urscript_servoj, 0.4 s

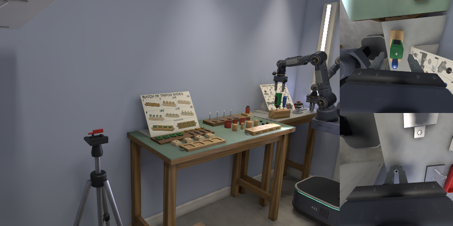R joints 1 26 -2 121 -34 36 -65, 379 -232 26, 0 0 -100, 100 0 0, 12. L joints -7 9 -6 93 -19 80 -95, 417 285 254, 0 0 -100, 99 -16 0, 67. Torso joints 515. Base. Camera -902 2296 548, 81 -54 -23, -55 -84 2
servoj([0.0216, 0.4521, -0.0354, 2.1157, -0.5901, 0.6342, -1.1334]) # right
rq_move(228) # right
servoj([-0.1247, 0.1487, -0.1058, 1.6166, -0.3398, 1.3968, -1.6502]) # left
rq_move(101) # left
set_torso([0.515])
set_base([0.000, 0.000, 0.0000])

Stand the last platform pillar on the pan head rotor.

servoj([0.0026, 0.3663, 0.0081, 2.0856, -0.5301, 0.7587, -1.1640]) # right
rq_move(255) # right
set_base([0.000, 0.000, 0.0002])
